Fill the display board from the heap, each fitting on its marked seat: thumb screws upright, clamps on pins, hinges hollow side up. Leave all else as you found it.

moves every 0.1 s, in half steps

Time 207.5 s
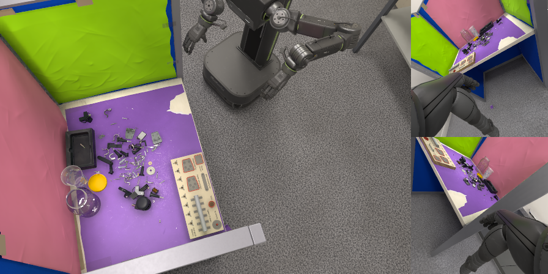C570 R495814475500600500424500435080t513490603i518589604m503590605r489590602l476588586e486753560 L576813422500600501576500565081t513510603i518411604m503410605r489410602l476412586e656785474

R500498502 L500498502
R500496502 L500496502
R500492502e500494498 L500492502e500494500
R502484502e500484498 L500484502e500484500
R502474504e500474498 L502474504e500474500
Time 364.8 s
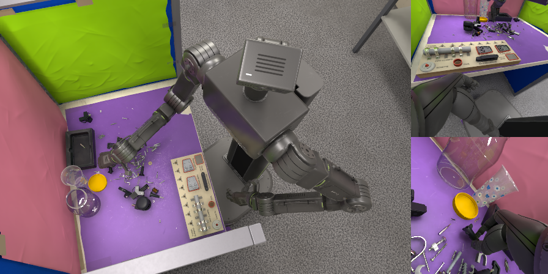C570 R405842342497599516402500479001t513530605i513549606m505537555r492535549l482534545e478794398 L541839321508572569588462530081t513510603i518411604m503410605r489410602l476412586e625765297

R500472502
R500482502
hold
hold
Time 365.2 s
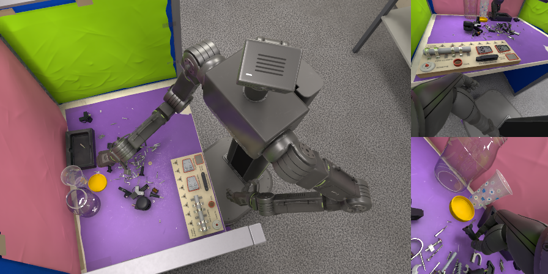C570 R405838342497599516402500479001t513530605i513549606m505537555r492535549l482534545e477794399 L541839321508572569588462530081t513510603i518411604m503410605r489410602l476412586e625765297

hold
hold
R504480498498500500500
R509464491494498501500
R528454471484492500500
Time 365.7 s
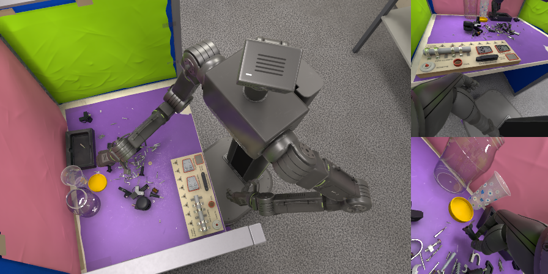C570 R405836342497599515402500479001t513530605i513549606m505537555r492535549l482534545e478794399 L541839321508572569588462530081t513510603i518411604m503410605r489410602l476412586e625765297

R548456449472486501500
R569464426460478499500
R583472409450474498500e538506521
R590476400444470497500e529502530
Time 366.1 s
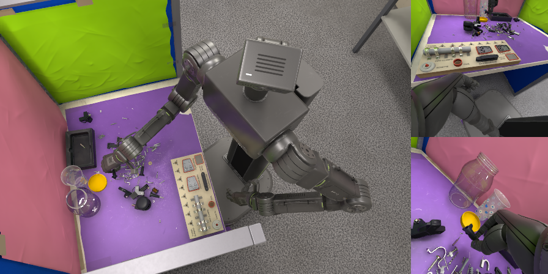C570 R413830332496600497405496470001t513530605i513549606m505537555r492535549l482534545e483795400 L541839321508572569588462530081t513510603i518411604m503410605r489410602l476412586e625765297

R595480396442470497500e525500529
R595480394440468497500
R597482395440468497500
R599484395440468495500
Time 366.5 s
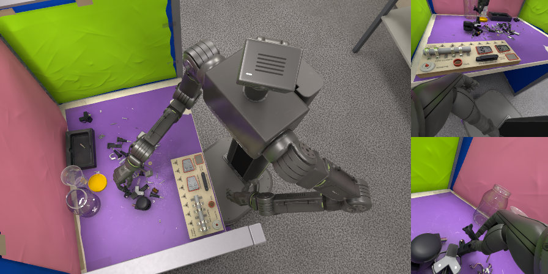C570 R428827314500594467410486458001t513530605i513549606m505537555r492535549l482534545e487795404 L541839321508572569588462530081t513510603i518411604m503410605r489410602l476412586e624765297

R603486397441468491500
R608492408446464480500
R616500419453460470500
R624506436463454457500
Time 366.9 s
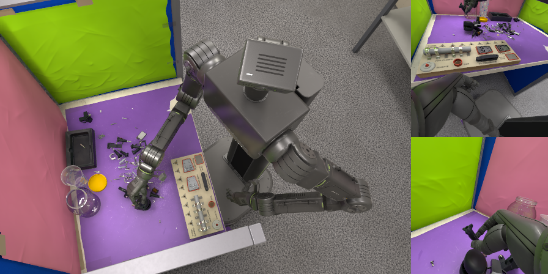C570 R445825298515581443418479447001t513530605i513549606m505537555r492535549l482534545e488796404 L541839321508572569588462530081t513510603i518411604m503410605r489410602l476412586e624765297

R631514447470450448500
R634518457475446443500e395474504
R633522461479444441500
R623524468482448444500e383462466
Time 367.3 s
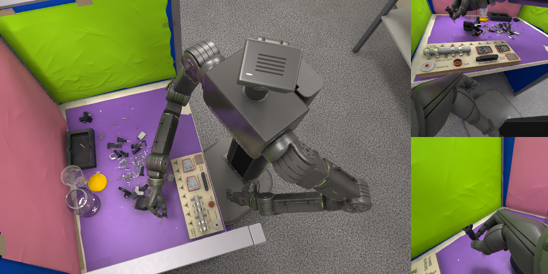C570 R467826289552562441431490428001t513530605i513549606m505537555r492535549l482534545e475793405 L541839321508572569588462530081t513510603i518411604m503410605r489410602l476412586e625765297

R610526473486454448500e427476451
R595528477489460454500e489498442
R587526476489464458500e536516436
R571526480488472468500e553522440
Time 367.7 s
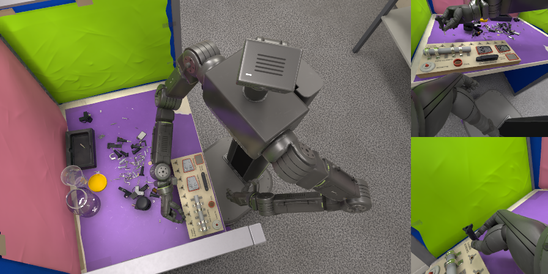C570 R484830286578542453448501414001t513530605i513549606m505537555r492535549l482534545e469791397 L541839321508572569588462530081t513510603i518411604m503410605r489410602l476412586e625765297

R548530486490480479500
R527528493493490487500
hold
R504510500498498498500
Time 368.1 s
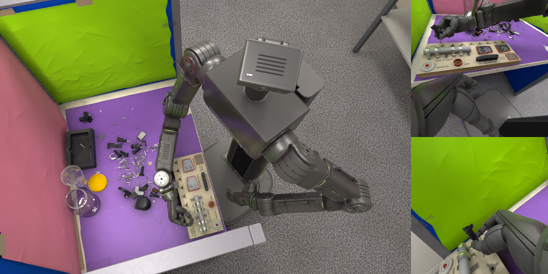C570 R491834284585532458456502410001t513530605i513549606m505537555r492535549l482534545e476793390 L541839321508572569588462530081t513510603i518411604m503410605r489410602l476412586e625765297

hold
hold
hold
hold
R500502504502500502500
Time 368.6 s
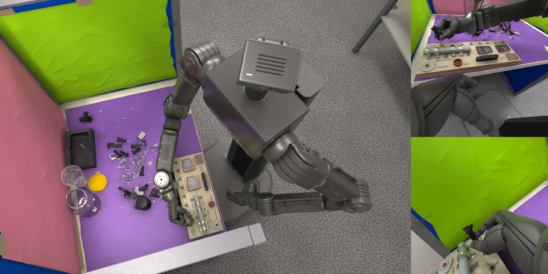C570 R491835284585532459456501410001t513530605i513549606m505537555r492535549l482534545e476793390 L541839321508572569588462530081t513510603i518411604m503410605r489410602l476412586e625765297

R497506506504500502500
R497508506
R498508504
R498508502
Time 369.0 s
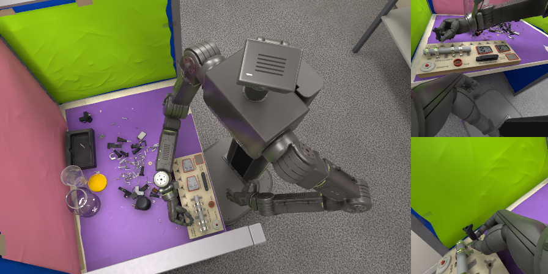C570 R490836284585533459456502410001t513530605i513549606m505537555r492535549l482534545e475793390 L541839321508572569588462530081t513510603i518411604m503410605r489410602l476412586e625765297

hold
R500506502
R500506502
R500508502
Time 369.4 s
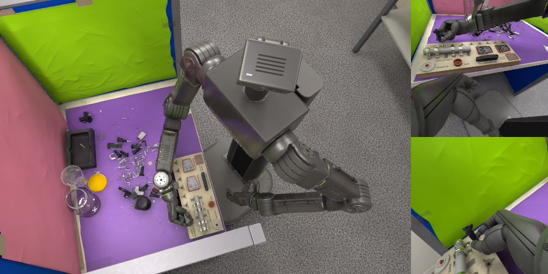C570 R490837284585533459456502410001t513530605i513549606m505537555r492535549l482534545e476793389 L541839321508572569588462530081t513510603i518411604m503410605r489410602l476412586e625765297

R500508502
R500508502
R502508500
R502510500
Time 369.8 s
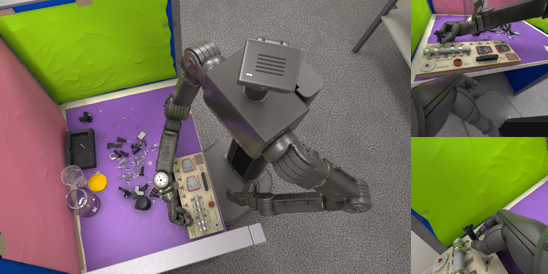C570 R490838284585533459456502410001t513530605i513549606m505537555r492535549l482534545e477793388 L541839321508572569588462530081t513510603i518411604m503410605r489410602l476412586e625765297

R500510502
R500508502
hold
hold
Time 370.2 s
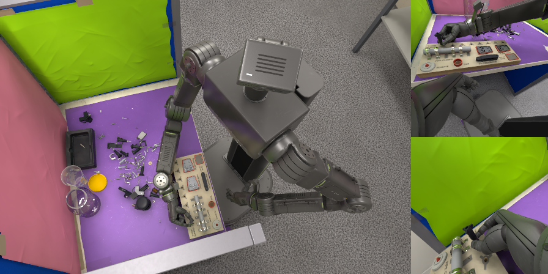C570 R490840284585533459456502410001t513530605i513549606m505537555r492535549l482534545e477794388 L541839321508572569588462530081t513510603i518411604m503410605r489410602l476412586e625765297

hold
Rt501507498i501493498r500501499
Rt501503499i501497499
Rt500499500i500501500r500499500
Rt500499500r500499501
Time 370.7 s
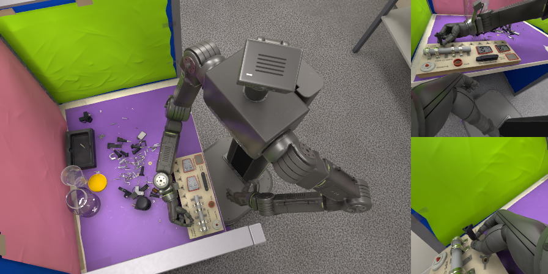C570 R490840284585533459456502410002t513528605i513550606m505537555r492535549l482534545e477794387 L541839321508572569588462530081t513510603i518411604m503410605r489410602l476412586e625765297

Rt500498500i500502500
Rt500498500i500502500
Rt500496500i499504500
Rt500491500i499509500m500500502r500500502l500499502
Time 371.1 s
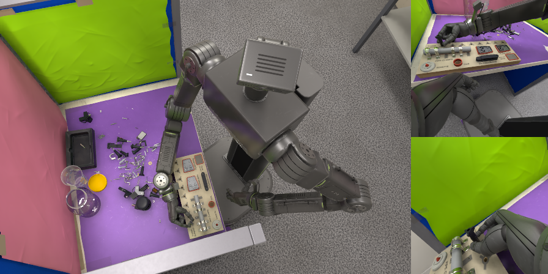C570 R490840284585533459456502410007t513525605i513553606m505537555r492534550l482534545e477794388 L541839321508572569588462530081t513510603i518411604m503410605r489410602l476412586e625765297

Rt500490500i499510500l500499503
Rm500500506
Rr500500502l500500503
Rm500500504
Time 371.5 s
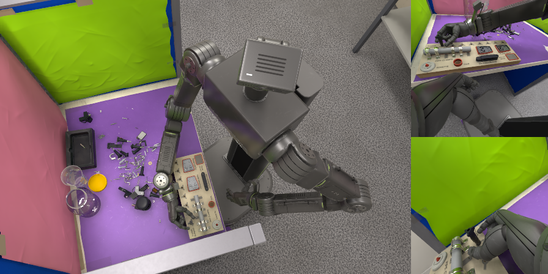C570 R490840284585533459456502410020t513517605i512562606m505537560r492534552l482533548e477794388 L541839321508572569588462530081t513510603i518411604m503410605r489410602l476412586e625765297

Rr500500502
Rm500500502r500500502l500500501
hold
Rm500500501r500500502
Rl501500501
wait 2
R491488505
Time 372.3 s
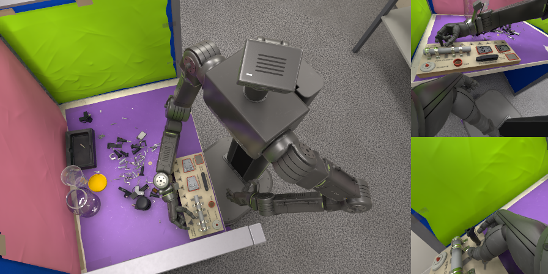C570 R490840284585533459456502410020t513516605i512562606m505536562r492534556l482533550e477794388 L541839321508572569588462530081t513510603i518411604m503410605r489410602l476412586e625765297

R480474512
R463454520501498506500
R452438531502496514500
R432438546506492535500
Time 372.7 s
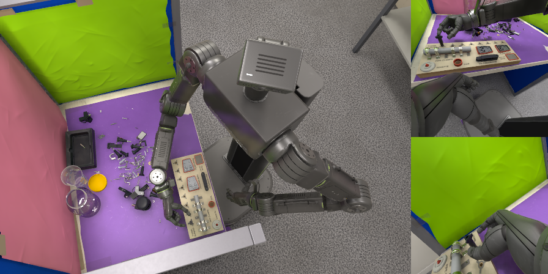C570 R485833287584538461457501410020t513516605i512562606m505536562r492534556l482533550e472792392 L541839321508572569588462530081t513510603i518411604m503410605r489410602l476412586e625765297

R414450562512486556500
R401464575515482574500e377426568
R394474580516478584500e386420563
R391482584518476589500
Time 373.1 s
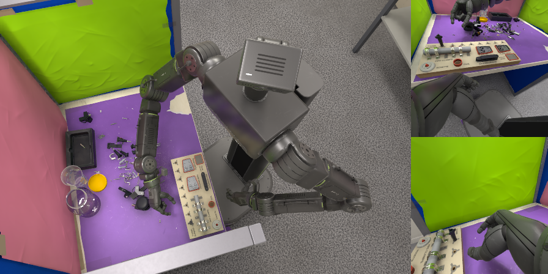C570 R469829298566569472467494406020t513516605i512562606m505536562r492534556l482533550e455783403 L541839321508572569588462530081t513510603i518411604m503410605r489410602l476412586e625765297

R391490584518476589500
R393498584519476591500
R393506584519476591500
R395514584519476591500
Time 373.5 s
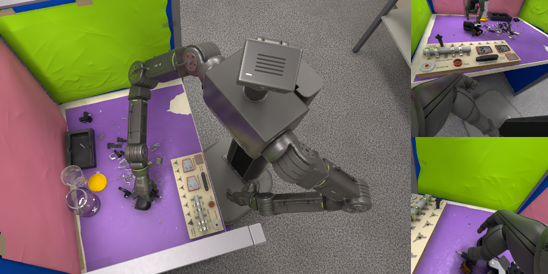C570 R452830311529595487483491402020t513516605i512562606m505536562r492534556l482533550e446773411 L541839321508572569588462530081t513510603i518411604m503410605r489410602l476412586e625765297

R396520582518478589500
R404524577516478582500
R413522570515480574500
R426520560515484564500
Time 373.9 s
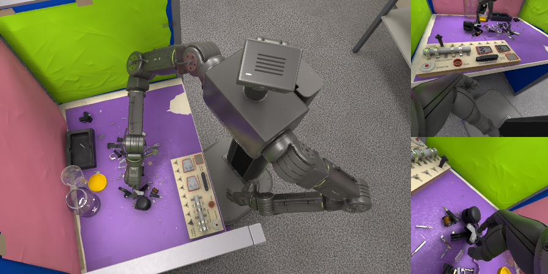C570 R436833323487599496497495400020t513516605i512562606m505536562r492534556l482533550e444769419 L541839321508572569588462530081t513510603i518411604m503410605r489410602l476412586e625765297

R442518550512488554500
R460512534508490537500
R477506521505494523500
hold
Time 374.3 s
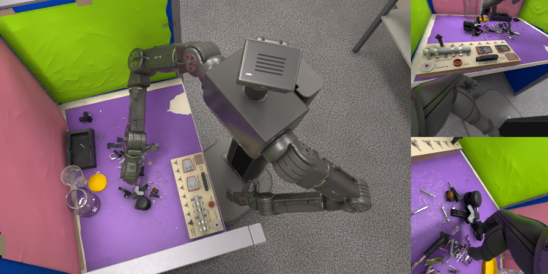C570 R428835329468595499503500400020t513516605i512562606m505536562r492534556l482533550e445768422 L541839321508572569588462530081t513510603i518411604m503410605r489410602l476412586e625765297

R498500504
hold
hold
R494514497499502512500
R486528496497502526500
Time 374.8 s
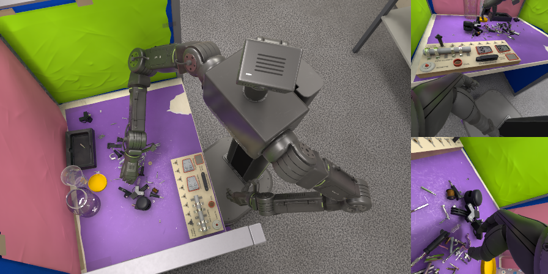C570 R428836329466594499503500400020t513516605i512562606m505536562r492534556l482533550e446768422 L541839321508572569588462530081t513510603i518411604m503410605r489410602l476412586e625765297

R482544496498502532500
R482552496498502532500
R488550497499500522500
R496542500
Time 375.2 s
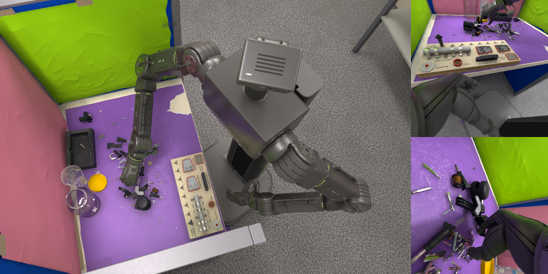C570 R425843328452588499502500400020t513516605i512562606m505536562r492534556l482533550e451775420 L541839321508572569588462530081t513510603i518411604m503410605r489410602l476412586e625765297

R500528500
hold
R500506500500500502500
Rt500501500
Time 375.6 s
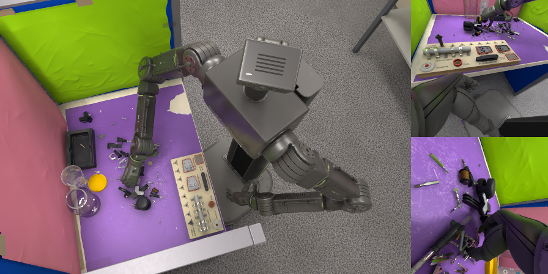C570 R425846328450586499502500400021t512516605i512562606m505536562r492534556l482533550e453777419 L541839321508572569588462530081t513510603i518411604m503410605r489410602l476412586e625765297

hold
Rt501501500
Rt501504500i500495500
R500500502t501506500i500493500
hold
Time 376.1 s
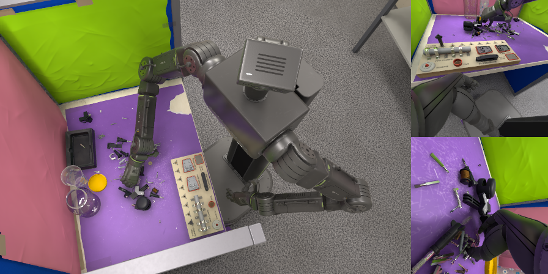C570 R424846328449586499502500400018t512518605i512560606m505536562r492534556l482533550e453777419 L541839321508572569588462530081t513510603i518411604m503410605r489410602l476412586e625765297

Rt501506500i501492500
Rt501506500
Rt501503500
Rt501505499i501492498m500500499r500500499l500500499
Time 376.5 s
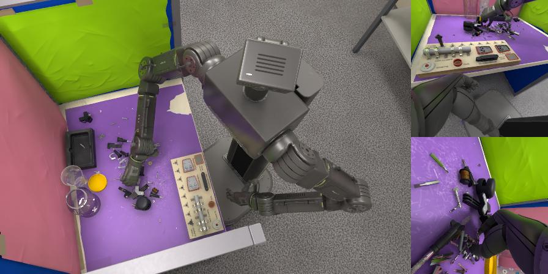C570 R424846328449586499502500400012t512522605i512556606m505536562r492534556l482533550e453777419 L541839321508572569588462530081t513510603i518411604m503410605r489410602l476412586e625765297

Rt501506498m500500498r500500497l500500498
Rt501508498i502489497m500500497
Rl500500498
Rm500500497r500500498l500500498
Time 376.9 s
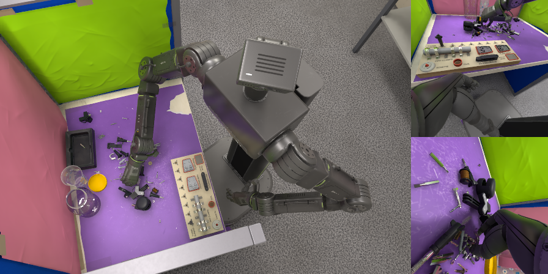C570 R424846328449586498502499400011t512522605i513555606m505537560r492534553l482533548e453777419 L541839321508572569588462530081t513510603i518411604m503410605r489410602l476412586e625765297

hold
hold
Ri501491498m500500498r500501498l500501499
R500500502
R500496502
